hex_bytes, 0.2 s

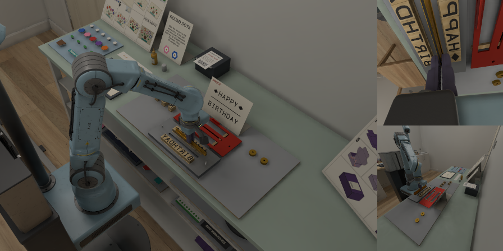R 7 1002 844, 1 100 0, 73 -1 68, 3. Camera 1087, 0 74 67, 100 0 0

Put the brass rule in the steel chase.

92C7C5863800800800FFF
